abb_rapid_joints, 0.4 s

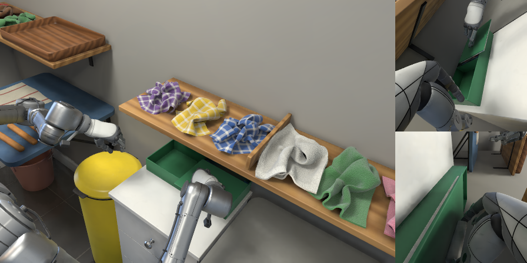R joints 21 39 -2 110 74 -63 -88, 695 -298 837, 81 11 -58, -8 99 7, 50, tips 11 6 134, 17 95 136, 7 48 68, -11 46 60. L joints 51 38 -60 141 22 -91 46, 518 20 888, 33 5 -94, -69 69 -20, 14, tips 15 -29 134, 16 -72 136, 7 -47 80, -11 -43 71. Torso joints 600. Base. Camera 57 -743 1637, 62 51 -60, 68 -73 7
T_ROB_R: MoveAbsJ [20.8,39.5,-1.7,109.9,74.3,-62.8,-87.8], vmax, fine, tool0;
T_ROB_R: g_MoveTo 49.5;
T_ROB_R: Set_thumb [11.3,6.2,134.0];
T_ROB_R: Set_index [16.8,95.5,135.5];
T_ROB_R: Set_middle [6.6,48.3,68.1];
T_ROB_R: Set_ring [-10.9,46.2,60.3];
T_ROB_L: MoveAbsJ [51.2,37.9,-59.6,141.4,21.9,-90.6,45.8], vmax, fine, tool0;
T_ROB_L: g_MoveTo 13.7;
T_ROB_L: Set_thumb [15.1,-29.5,134.1];
T_ROB_L: Set_index [16.2,-72.1,135.6];
T_ROB_L: Set_middle [6.7,-46.7,80.1];
T_ROB_L: Set_ring [-10.9,-43.2,71.4];
Set_torso [599.8];
Set_base [0.0,0.0,0.0];

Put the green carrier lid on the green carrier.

T_ROB_R: MoveAbsJ [26.5,38.0,-4.4,102.2,73.9,-61.8,-90.1], vmax, fine, tool0;
T_ROB_R: g_MoveTo 34.0;
T_ROB_R: Set_thumb [13.2,43.4,128.9];
T_ROB_R: Set_index [19.1,59.1,130.4];
T_ROB_R: Set_middle [6.6,47.9,68.5];
T_ROB_R: Set_ring [-10.9,45.4,60.9];
T_ROB_L: MoveAbsJ [51.2,37.9,-59.5,141.5,21.9,-90.6,45.9], vmax, fine, tool0;
T_ROB_L: g_MoveTo 14.2;
T_ROB_L: Set_thumb [14.6,-29.4,134.1];
T_ROB_L: Set_index [16.8,-71.8,135.6];
T_ROB_L: Set_middle [6.2,-47.2,79.6];
T_ROB_L: Set_ring [-10.9,-43.2,71.5];
